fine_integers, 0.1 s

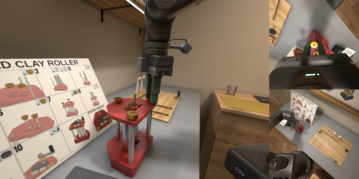R 440 -177 170, 1 -1 -100, -10 100 -1, 24. Base. Camera 561 150 291, -20 -94 -28, -98 19 4
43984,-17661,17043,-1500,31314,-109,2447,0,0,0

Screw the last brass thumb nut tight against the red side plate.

43968,-17638,16898,904,31351,-110,3946,2,7,1
